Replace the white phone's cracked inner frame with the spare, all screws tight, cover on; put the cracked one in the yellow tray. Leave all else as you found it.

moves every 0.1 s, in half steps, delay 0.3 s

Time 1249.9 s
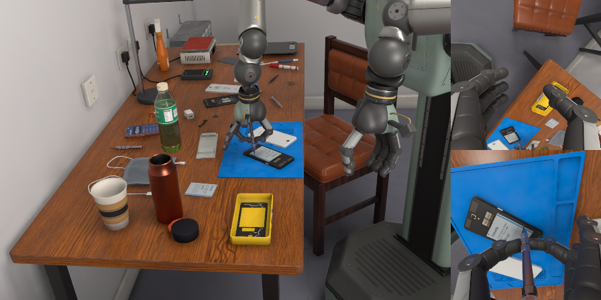C530 R507673568501600507401500515005t500487629i523581644m500510631r477581644e516559625 L563636465484598493411483459053t500536645i523466646m500466646r477466646e641552442

R502488501
R502486501
hold
hold
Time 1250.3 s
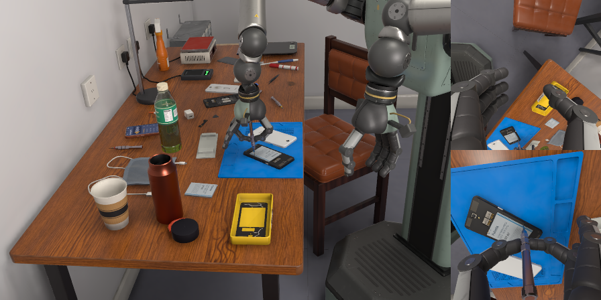C530 R507672568500600507401499515005t500487629i523581644m500510631r477581644e517558625 L563636465484598493411483459053t500536645i523466646m500466646r477466646e641552442

hold
hold
hold
hold
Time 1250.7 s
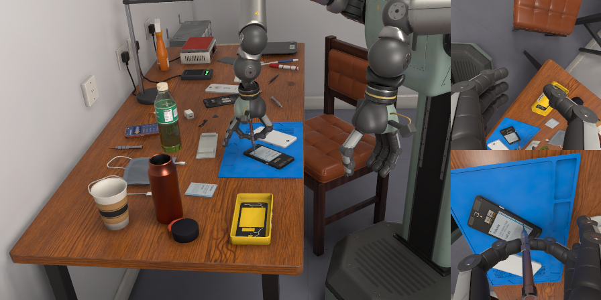C530 R507671568501600507401500515005t500487629i523581644m500510631r477581644e517558625 L563636465484598493411483459053t500536645i523466646m500466646r477466646e641552442

hold
R505498499500546500500
R509498496500594500500
R509498496500612500500
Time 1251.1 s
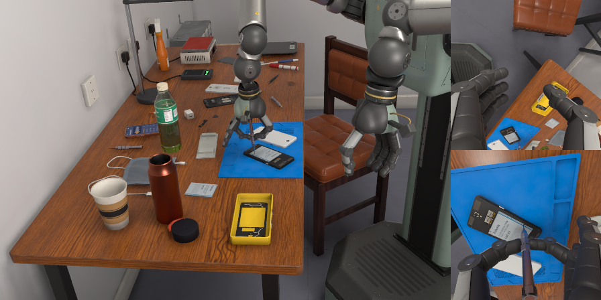C530 R507671568501600507401500515005t500487629i523581644m500510631r477581644e517558625 L563636465484598493411483459053t500536645i523466646m500466646r477466646e641552442

R510496494500612500500
R511498493500614500500e492522514
R511498493499614502500
R512498491499614502500
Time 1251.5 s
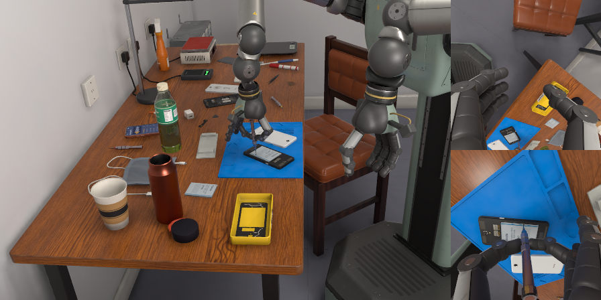C530 R509670567505600504439500579005t500487629i523581644m500510631r477581644e515563629 L563636465484598493411483459053t500536645i523466646m500466646r477466646e641552442

R512498491500612500500
R512496488500614500500
R512498488500614500500e497518505
R511498490500612500500e498514499
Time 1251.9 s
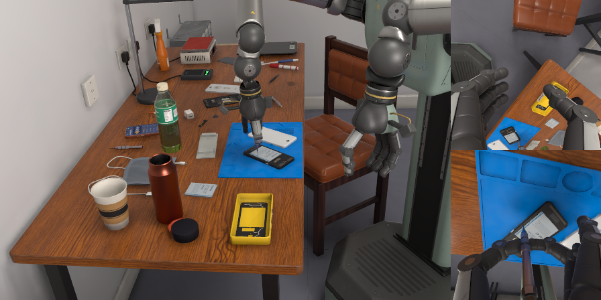C530 R511670564506600498520500598005t500487629i523581644m500510631r477581644e514569633 L563636465484598493411483459053t500536645i523466646m500466646r477466646e641552442

R510496487500612500500e497516498
R510496487500612500500e496518495
R510498487500614500500e496518491
R507498488500614500500e497516486
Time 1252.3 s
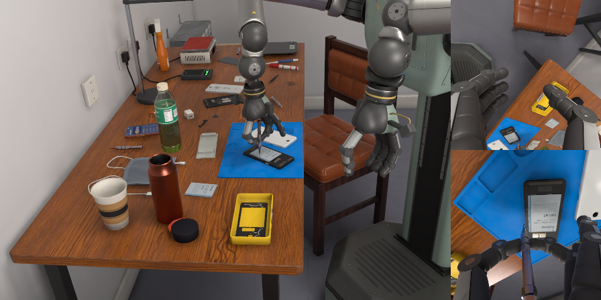C530 R513670562503600495581500559005t500487629i523581644m500510631r477581644e513572635 L563636465484598493411483458053t500536645i523466646m500466646r477466646e641552442

R505498487500612500500e500494477
R507498488500612500500e502484469
R507498483500612500500e504480458
R522506459500612500500e502494434
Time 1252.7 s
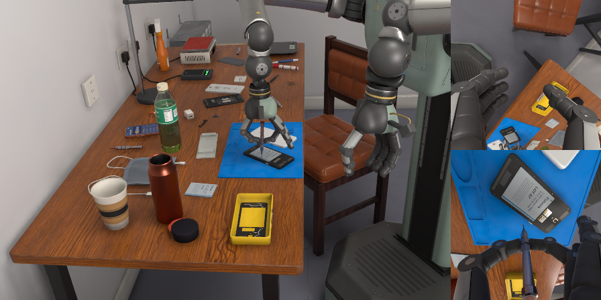C530 R514670559498600493597500477005t500487629i523581644m500510631r477581644e512574632 L563636465484598493411483459053t500536645i523466646m500466646r477466646e641552442

R536514435500612500500e503510409
R536518440500610500500e508506412
R523514458499606502500e515486428
R510506483499570502500e511488458
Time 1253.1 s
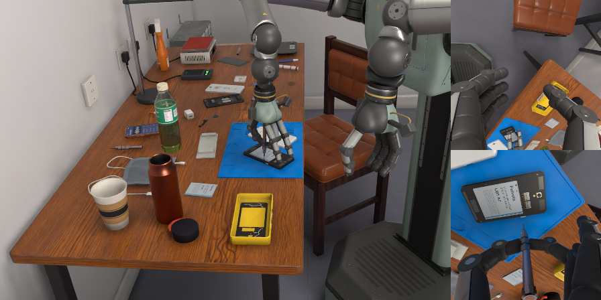C530 R518671550494600497539500408005t500487629i523581644m500510631r477581644e513572618 L563635465484598493411483459053t500536645i523466646m500466646r477466646e641552442

R504500498e505494484
hold
R501498503500500500500
hold
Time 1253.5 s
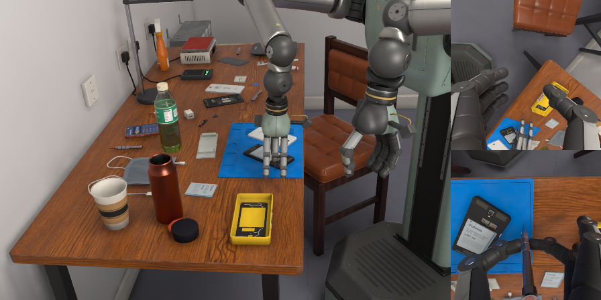C530 R521673543493600501488500401005t500487629i523581644m500510631r477581644e515570608 L563636464484598493411483458053t500536645i523466646m500466646r477466646e641552442

hold
hold
hold
hold
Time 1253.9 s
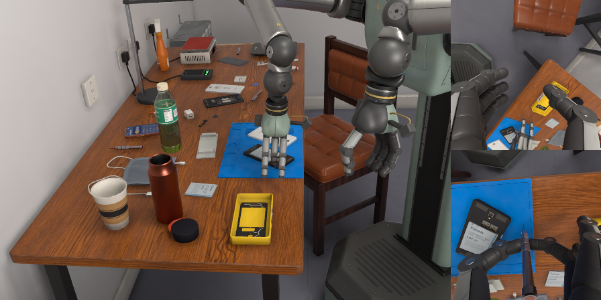C530 R521674544493600501488500401005t500487629i523581644m500510631r477581644e515570608 L563636464484598493411483459053t500536645i523466646m500466646r477466646e641552442

hold
hold
hold
hold
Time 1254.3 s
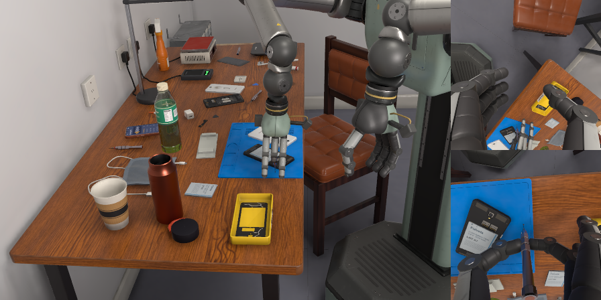C530 R521673544493600501488500401005t500487629i523581644m500510631r477581644e515570608 L563636464484598493411483458053t500536645i523466646m500466646r477466646e641552442

hold
hold
hold
hold
